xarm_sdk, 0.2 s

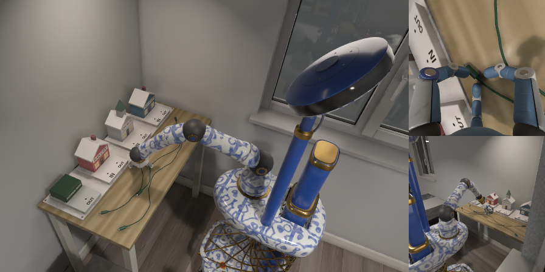R 651 88 8, 30 -47 -83, -45 69 -56, 29, tips 0 -23 133, 20 11 132, -19 11 132. Base. Camera -71 967 1277, 29 -67 -68, -88 -47 9
arm.set_servo_cartesian([650.6, 88.5, 7.9, -145.8, -0.1, -147.1])
arm.set_gripper_position(174)
arm.move_thumb(0.0, -23.2, 132.7)
arm.move_index(19.6, 10.8, 132.1)
arm.move_middle(-19.4, 10.8, 132.0)
base.move(0.0, 0.0, 0.0)

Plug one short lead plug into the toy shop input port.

arm.set_servo_cartesian([650.7, 88.6, 4.9, -145.8, -0.1, -147.1])
arm.set_gripper_position(179)
arm.move_thumb(0.0, -21.6, 132.8)
arm.move_index(19.1, 11.7, 132.9)
arm.move_middle(-18.9, 11.6, 133.3)
base.move(-0.1, 0.0, 0.0)
